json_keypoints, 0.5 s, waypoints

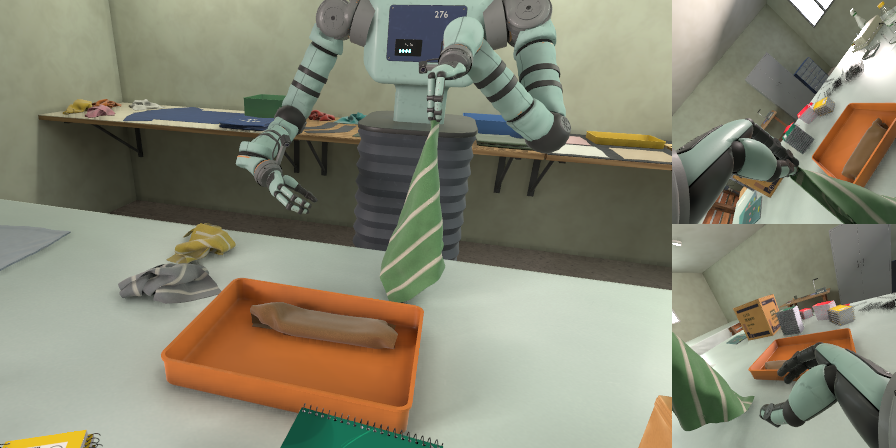R 425 -190 163, -2 90 -43, 100 2 0, 40, tips 13 13 105, 18 66 106, 3 66 106. L 429 54 364, 35 -2 -94, -91 21 -35, 0, tips 12 -36 105, 18 -40 105, 4 -38 105. Base. Camera 1283 77 470, -90 -22 -37, -25 97 3
{"right": {"points": [427.5, -298.7, 214.4, 395.2, -190.7, 163.3, 455.2, -189.5, 163.3], "thumb": [12.5, 13.2, 104.6], "index": [17.8, 65.9, 105.5], "middle": [3.2, 65.7, 105.7]}, "left": {"points": [387.0, 55.9, 476.3, 420.3, 55.6, 360.6, 438.6, 51.5, 367.6], "thumb": [12.4, -36.1, 104.8], "index": [18.3, -39.6, 104.7], "middle": [4.0, -38.4, 104.9]}, "base": [0.0, 0.0, 0.000]}

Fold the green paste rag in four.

{"right": {"points": [434.1, -296.8, 216.0, 398.2, -189.8, 165.2, 458.4, -186.7, 165.0], "thumb": [12.2, 12.6, 104.9], "index": [17.8, 66.1, 105.5]}, "left": {"points": [381.9, 62.8, 491.5, 417.0, 62.3, 376.3, 432.9, 52.1, 382.9], "thumb": [17.6, -69.7, 84.9], "index": [14.3, -17.2, 91.3], "middle": [4.2, -28.5, 98.8]}, "base": [0.1, 0.1, 0.001]}
